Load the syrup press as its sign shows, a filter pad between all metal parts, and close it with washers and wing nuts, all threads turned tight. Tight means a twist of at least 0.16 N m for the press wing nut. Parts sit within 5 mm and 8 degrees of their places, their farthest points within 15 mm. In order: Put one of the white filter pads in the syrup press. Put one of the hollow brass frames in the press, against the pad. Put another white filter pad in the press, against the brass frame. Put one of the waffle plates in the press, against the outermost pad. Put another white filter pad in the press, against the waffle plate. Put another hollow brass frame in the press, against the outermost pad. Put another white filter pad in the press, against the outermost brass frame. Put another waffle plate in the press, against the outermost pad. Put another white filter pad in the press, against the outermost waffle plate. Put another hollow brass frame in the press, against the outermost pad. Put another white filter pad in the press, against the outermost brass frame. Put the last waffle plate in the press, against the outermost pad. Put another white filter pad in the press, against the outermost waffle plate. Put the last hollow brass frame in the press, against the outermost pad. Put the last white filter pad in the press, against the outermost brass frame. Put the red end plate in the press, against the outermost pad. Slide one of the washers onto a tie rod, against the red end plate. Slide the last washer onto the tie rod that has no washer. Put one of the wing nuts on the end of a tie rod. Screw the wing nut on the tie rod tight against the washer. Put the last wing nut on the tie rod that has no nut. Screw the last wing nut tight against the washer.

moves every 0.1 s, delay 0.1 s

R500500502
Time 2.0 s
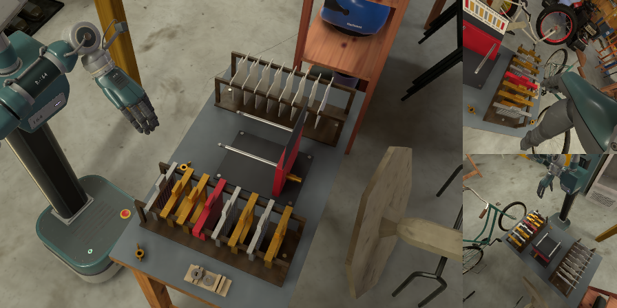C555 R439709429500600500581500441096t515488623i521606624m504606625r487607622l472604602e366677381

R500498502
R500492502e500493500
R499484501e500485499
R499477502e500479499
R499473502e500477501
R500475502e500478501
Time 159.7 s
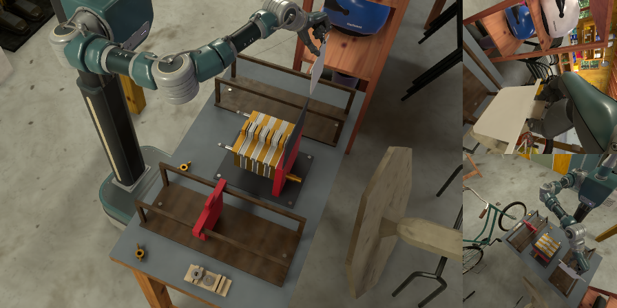C555 R561716496554581478540498591023t515520624i515572625m507544570r490541562l478540557e465686435

R448502475
R449501474
R449501474
R449501474501500501500
R449502474
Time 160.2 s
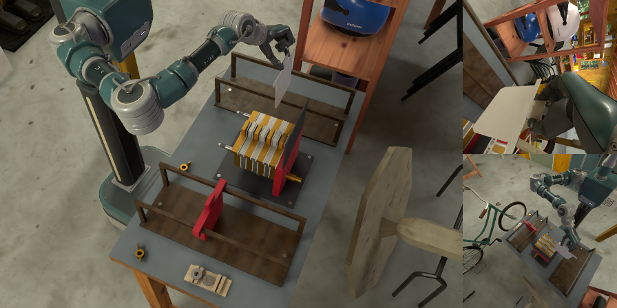C555 R534716482554581478541498591023t515520624i515572625m507544570r490541562l478540557e446686413

R450502474e452501471
R450502474e449501474
R451504475
R454510476
R467524483
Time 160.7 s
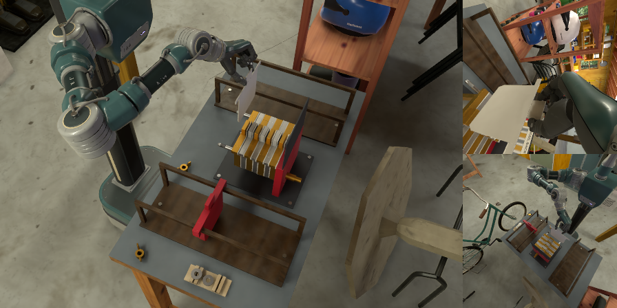C555 R508717468554581478541497591023t515520624i515572625m507544570r490541562l478540557e420688399

R482537492
R494534499
R498522502500500501500
R499510502
hold
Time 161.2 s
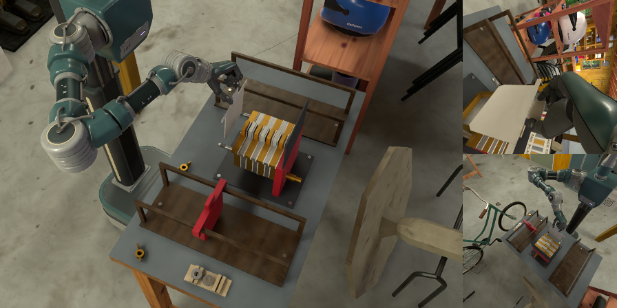C555 R502731464553582478541498591023t515520624i515572625m507544570r490541562l478540557e409696395

hold
hold
hold
hold
R500500502
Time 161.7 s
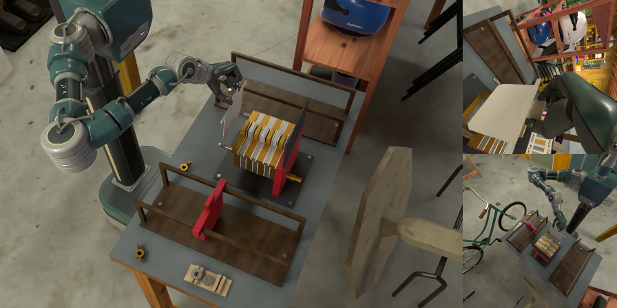C555 R501732464553582478541498591023t515520624i515572625m507544570r490541562l478540557e409696395

R501500503
hold
hold
hold
R500504502
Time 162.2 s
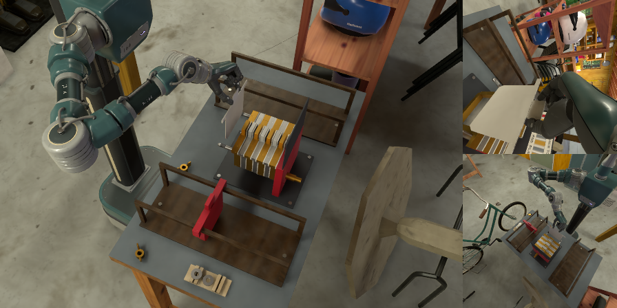C555 R502732464553582478541498591023t515520624i515572625m507544570r490541562l478540557e409696395

R500509502499499500500
R500516502
R501521501
R503529500e501512501
R505535499
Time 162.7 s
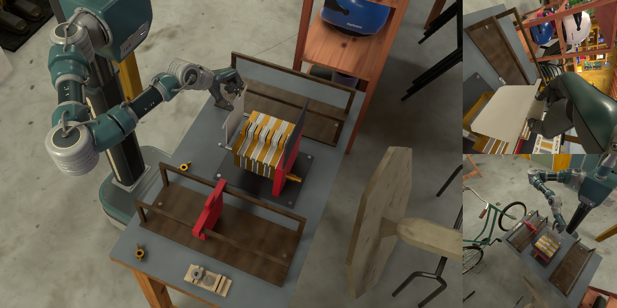C555 R502739464553582478540498592023t515520624i515572625m507544570r490541562l478540557e410700395

R506539499
R505538499
R505533498500500500500
R506526498
R506517499
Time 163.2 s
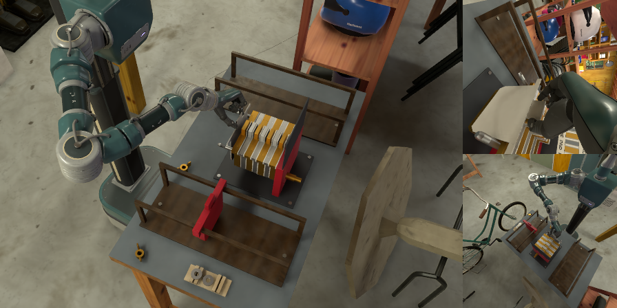C555 R506758462553582478540499592023t515520624i515572625m507544570r490541562l478540557e411709396

R504511500
R502507500
R500506501
hold
hold
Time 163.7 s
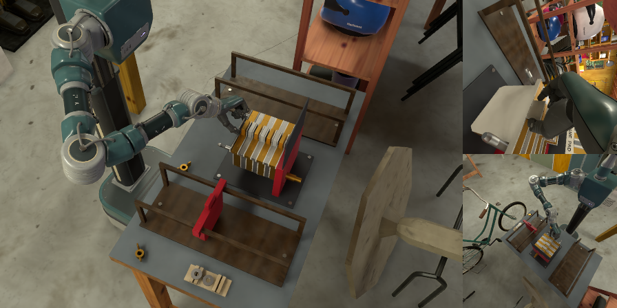C555 R507764461553582478540498592023t515520624i515572625m507544570r490541562l478540557e412712397

hold
Rt499502500i500498500
Rt499500500i500499500
Rt500499500i500501500
Rt501498500i500502500
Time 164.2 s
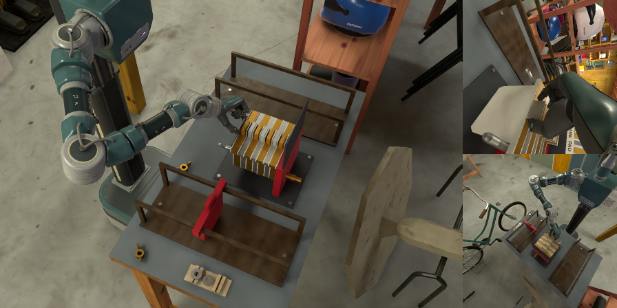C555 R507764461553582478540498592023t515519624i515572625m507544570r490541562l478540557e412712397

Rt501498500i500503500
Rt500497500i500503500
Rt500495500i500506500m500500502r500500502l500500501
Rm500500503
Rt500497500i500504500r500500502l500500501
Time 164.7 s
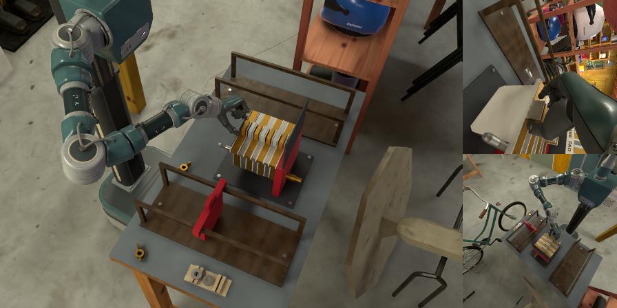C555 R507764461553582478540498592031t515515624i515578625m506543571r490541564l478540557e412712397

Rm500500502l500500501
Rr500499501
Rr500499501
R498497502
R496492503l501499501
R492483503
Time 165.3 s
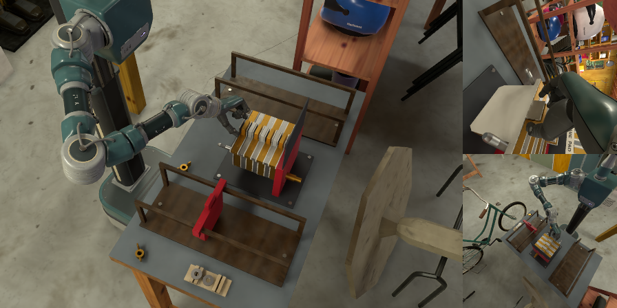C555 R507763461553582478540499592034t515513624i515580625m506543574r490540566l478540558e412712397

R487472503
R483472491
R483484472
R484497456500501500500
R485503451
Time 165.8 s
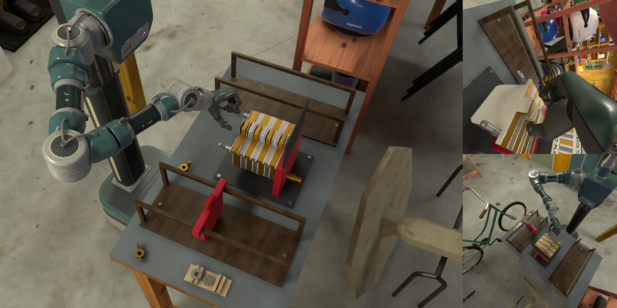C555 R501753457553582478540499592034t515513624i515581625m506543574r490540566l479539559e402706394

R486504451
R486504451
R486504451
R486505451500501500500
R486506451
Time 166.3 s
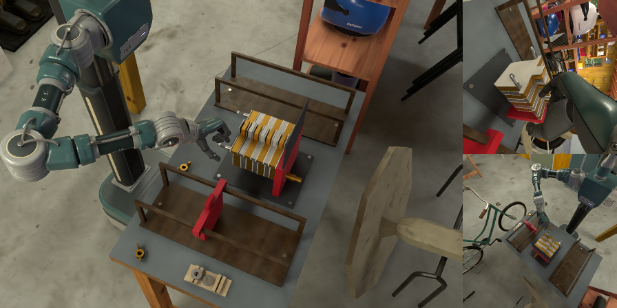C555 R492755430553582478540498592034t515513624i515581625m506543574r490540566l479539559e381705395

R486505451
R486507453
R487511457499500500500e487500503
R490517468e495499501
R494523483
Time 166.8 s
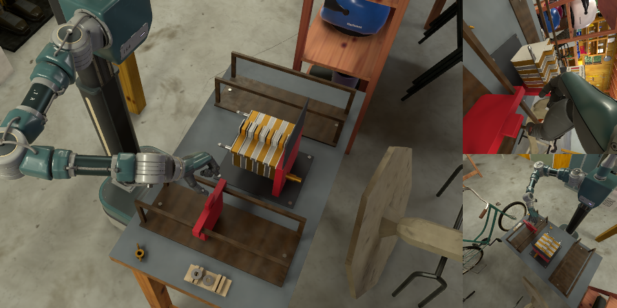C555 R484759405553582479541497591034t515513624i515581625m506543574r490540566l479539559e371705397

R498524494
R499520500
R500512501
R499505502
hold
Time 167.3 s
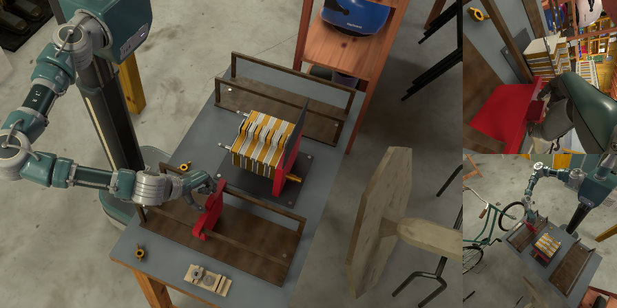C555 R483769400553582479540498592034t515513624i515581625m506543574r490540566l479539559e372707397

hold
hold
R502498500t500506500i500494500
R503497498t500511500i500489500
R502498499500499500500t500512500i500488500
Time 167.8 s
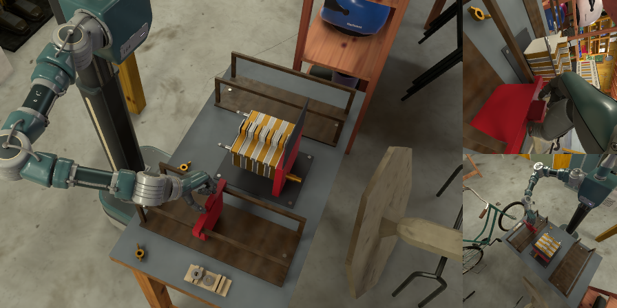C555 R483769399553582479540498591030t515516624i515577625m506543574r490540566l479539559e372707397

Rt500510500i500493500
Rt500503499i501495499
Rt501513497i503485496m500500498r500501498l500500498
Rt502524493i504475492m500500497r500500497
Rt502527492i504473491m500500497r500500497l501500497
Rt502529492i503472491m500500497r500500497
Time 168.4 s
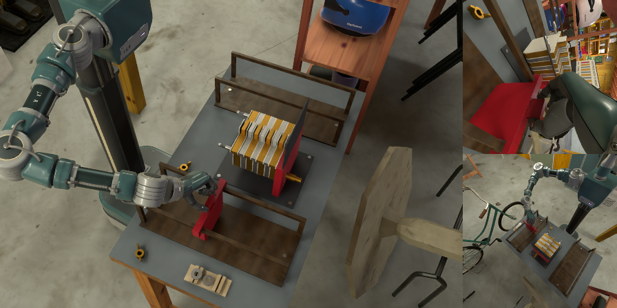C555 R484769399553582479540498592021t515521624i516571625m507544572r490540564l479539558e373707396

Rm500500497r500500497l501501498
R499498502m500500497r500500497l501501498
R500492501t503528491m500500497r500500497l500500498
R500484501m500500497l500500498
R501467501m500500497r500501497l500500498
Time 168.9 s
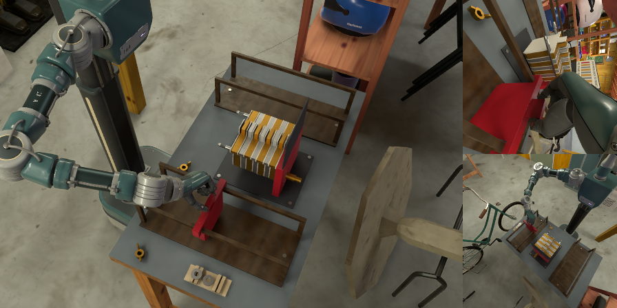C555 R483769399553582479539498592020t515521624i514570625m507544567r490540560l479540554e372707397

R500452502
R499441503t498528491m500501498l500501498
R499439503
R500439502m500501498r499501499
R501441503e503489498
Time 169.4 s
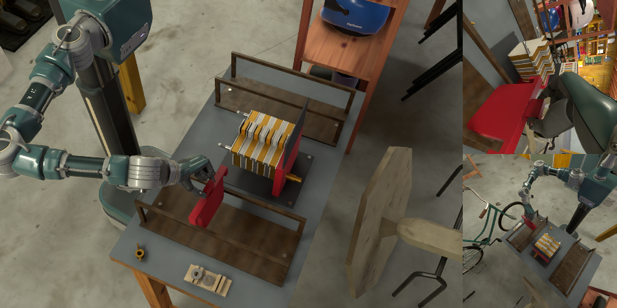C555 R483747399553582479540498592021t517521624i514570625m507544564r490541557l478541551e370703397

R502443509e505489500
R503449518i505472490r500502499l500501500e507489499
R506466535e509492498
R510483549e510494498
R511494557
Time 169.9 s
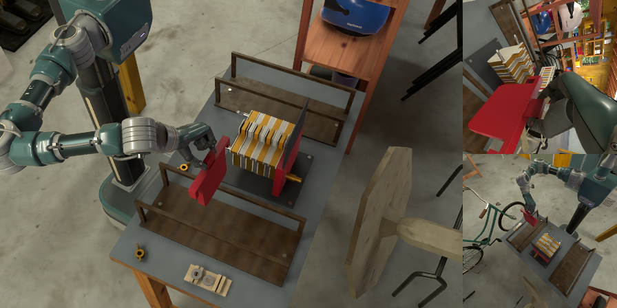C555 R485721406553582479540498592021t517522624i515570625m507545562r490543556l478542551e373698396

R511496558
R510497557
R510498557
R511498557
R510497557e534490499
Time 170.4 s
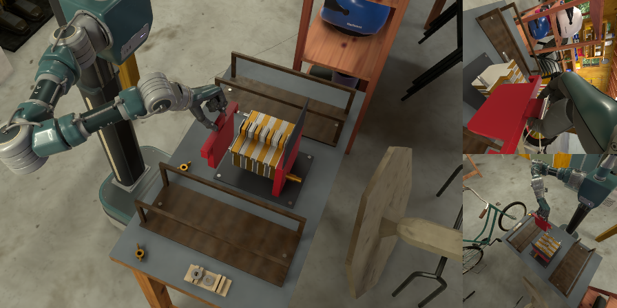C555 R492721434553582478540499591021t517522624i515570625m507545562r490543556l478542551e384695394

R510498557e538488501
R509501555t498528491e541489504
R507513544e534497504
R505523531501500500500e524505503
R501525516e511509501
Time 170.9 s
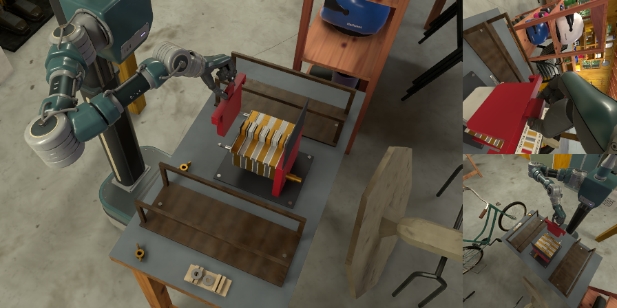C555 R498723462553582478541498591021t517522624i515570625m507545562r490543556l478542551e404690395

R499518506
R498507502
R498500502
hold
hold
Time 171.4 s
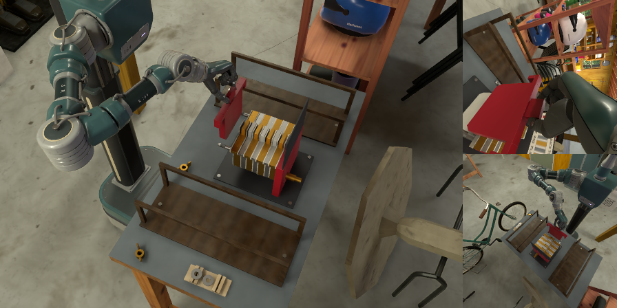C555 R499732465553582478541497591021t516522624i515570625m507545562r490543556l478542551e408694395

R499502503
R500508503
R500516502501500500500
R501523501
R501531500
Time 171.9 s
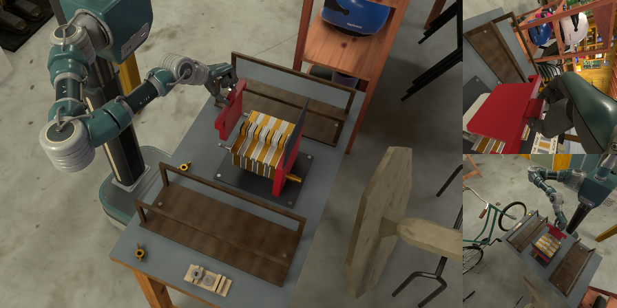C555 R500736466553582479541497591021t516522624i515570625m507545562r490543556l478542551e408696395

R502537500
R502541500
R503539500e502520502
R506529499e503515502
R509517497e504509502
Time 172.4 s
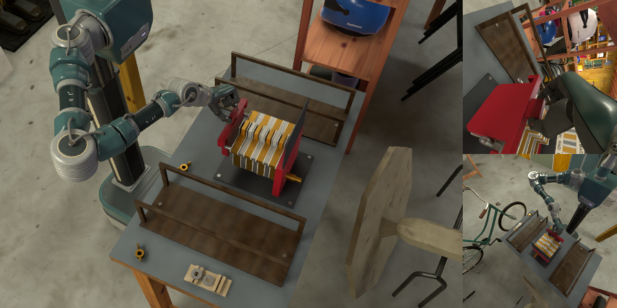C555 R501757464553582479541497591021t516522624i515570625m507545562r490543556l478542551e409707395

R509507497e504501501
R507502498e504498501
R504501500e502501501
R500504502e500502500
R498503502e499502500
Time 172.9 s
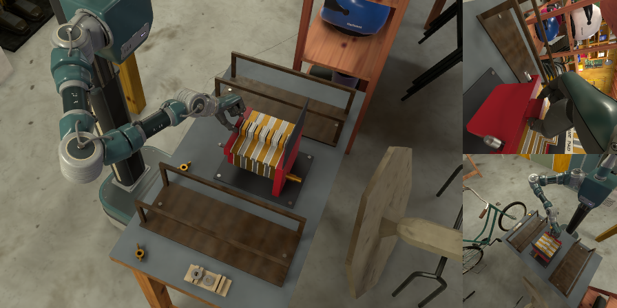C555 R506763462553582479541497591021t515522624i515570625m507545562r490543556l478542551e411710396

Re499500500
hold
hold
hold
R499497502
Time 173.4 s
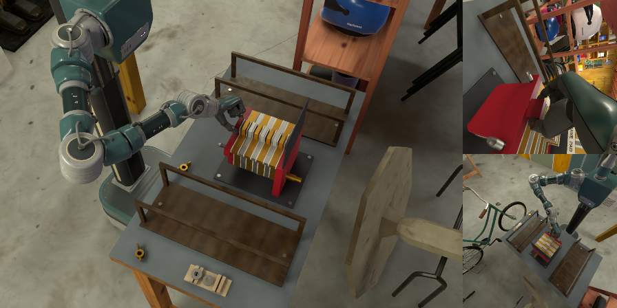C555 R506764462553582479541497591021t515522624i515570625m507545562r490543556l478542551e411711396

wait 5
Rt501528491
hold
hold
R499500502t500517496i502483495
Rt500503500i500497500
Rt500499500i500501500
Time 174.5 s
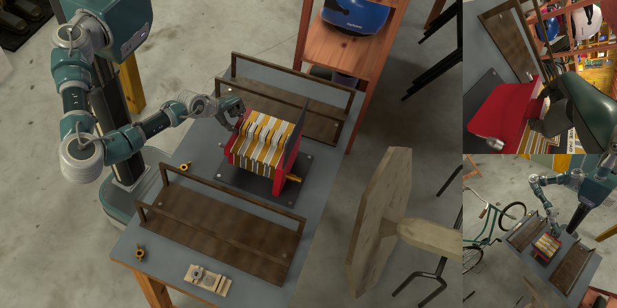C555 R506764462553582479541497591021t515521624i515570625m507545562r490543556l478542551e411711396

Rt500499500i500501500
Rt500499500i500502500
Rt500498500i500502500
Rt500494500i500507500m500499503r500498502l500499502
Rt500493500i500508500m500499506r500499504l501498503
Rt500495500m500500507r500498507l501498506
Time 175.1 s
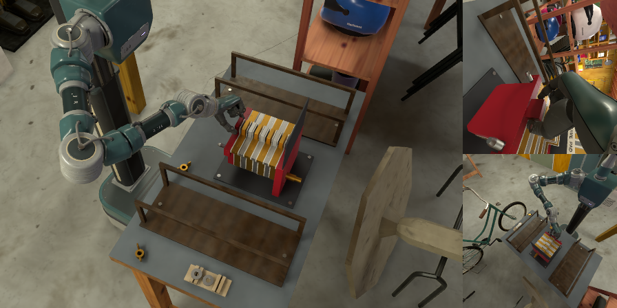C555 R506764463553582479541497591030t515515625i515577626m507544564r490542557l478541552e411711396

Rt500498500i500502500m500500506l500499503
Rm500500506r500500504l500500502
Rt500501500r500500502l500500502
R499498501r500500502
R498494502
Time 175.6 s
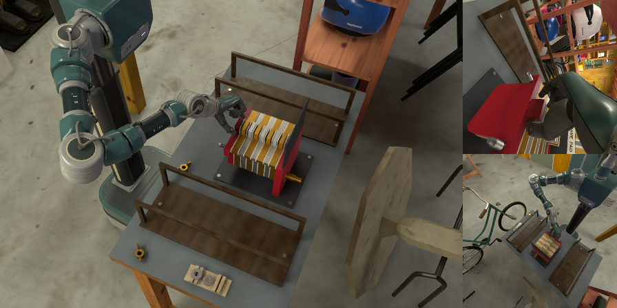C555 R506764463553582479541497591035t515512625i515581626m507544574r490541564l478540557e411711396

R495486503r500500501l501500501
R491477505r500499501l501500501
R490473506
R491477506l500500501
R494486504
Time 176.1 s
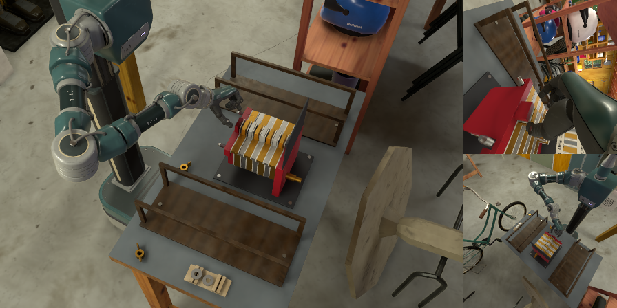C555 R502754464553582479541497591034t515513625i515581626m507544574r490540566l479539559e409707395

R498494502
hold
hold
hold
B499498502
B495490510
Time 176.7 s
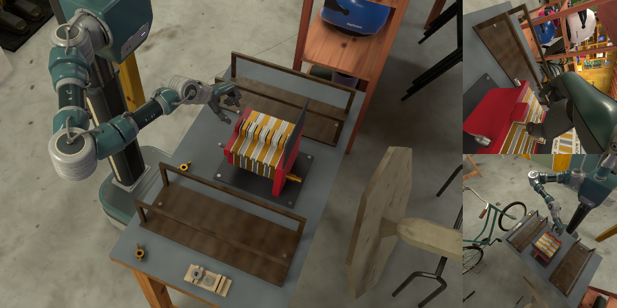C555 R501752464553582479541497591034t515513625i515581626m507544574r490540566l478539559e409705395

B489478522
B484468531
R496499500500500499500 B482465533
R498499500 B485472526
B492485514
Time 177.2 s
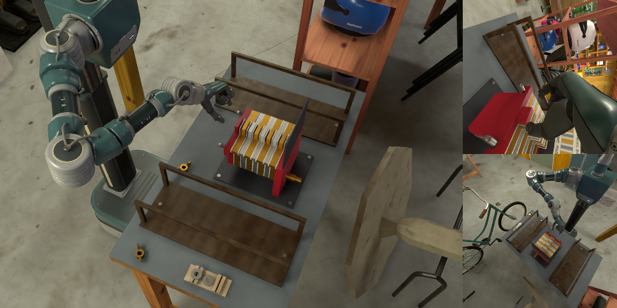C555 R494752465555582483534497594034t515513625i515581626m507544574r490540566l478539559e407705389

hold
hold
hold
hold
hold
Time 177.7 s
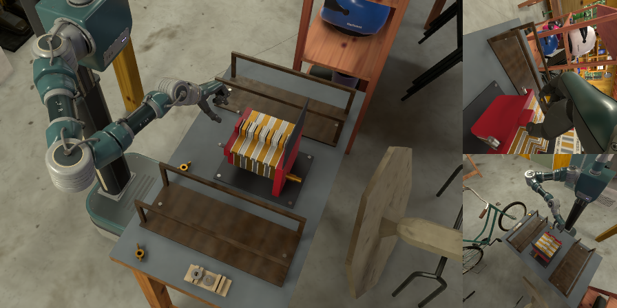C555 R493752466555582484531497595034t515513625i515581626m507544574r490540566l478539559e408705387

hold
hold
hold
Ri500501500
Rt500496500i500505500
